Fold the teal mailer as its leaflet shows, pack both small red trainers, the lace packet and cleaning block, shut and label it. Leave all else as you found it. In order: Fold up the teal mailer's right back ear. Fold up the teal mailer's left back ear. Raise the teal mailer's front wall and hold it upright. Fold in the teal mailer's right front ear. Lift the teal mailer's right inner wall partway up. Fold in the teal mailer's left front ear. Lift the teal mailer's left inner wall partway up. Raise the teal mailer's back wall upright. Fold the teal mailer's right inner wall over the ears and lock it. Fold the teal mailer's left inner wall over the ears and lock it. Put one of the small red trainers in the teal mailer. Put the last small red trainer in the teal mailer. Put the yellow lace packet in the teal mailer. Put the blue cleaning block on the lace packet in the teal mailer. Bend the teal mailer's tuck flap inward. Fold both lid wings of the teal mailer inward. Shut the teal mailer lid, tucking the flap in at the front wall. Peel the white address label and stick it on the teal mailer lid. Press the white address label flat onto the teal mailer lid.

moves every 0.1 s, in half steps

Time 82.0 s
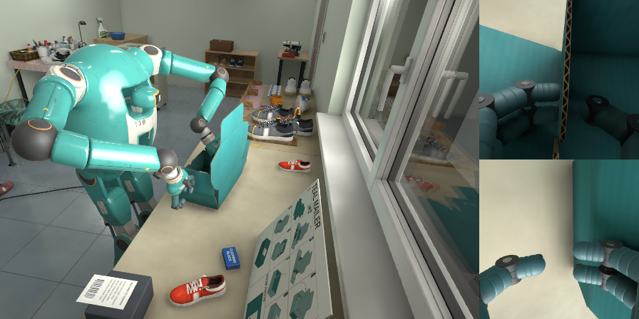C530 R467664457517585549528448581023t500479629i512520631m488520630e394586396 L500680531559578479468499405000t500510628i512495629m488495631e484597606

R531486587529500491500e522538514
R529498574519498493500e528532516
R522512555506500500500
R511516533488500505500
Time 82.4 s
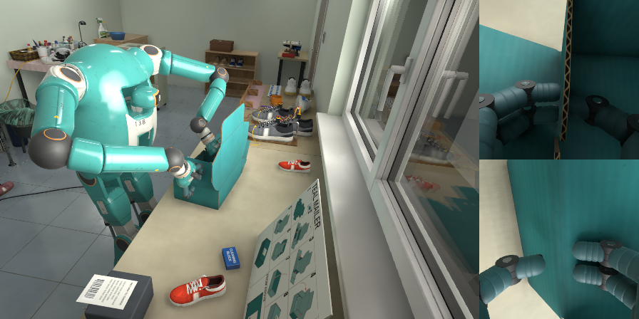C530 R472663473521577560525436573022t500479629i512518630m488519629e400593399 L500680531559578479468499405000t500510628i512495629m488495631e484597606

R506510515471500509500i500502501
R501514508466500516500i500504503m500504503
R498518509465500520500i500505504m500504504
R491520508468498525500m500505505
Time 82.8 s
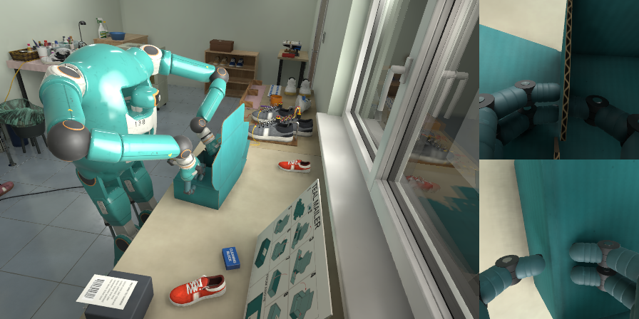C530 R473664474513589543530455584021t500479630i512517628m488517628e410588404 L500680531559578479468499405000t500510628i512495629m488495631e484597606

R485524508473498529500i500506505m500505505
R482526506478498529500i500505504m500505505
R482524503485498524500i500501501m500505505e538498527
R482526500488498521500i500498499m500503505
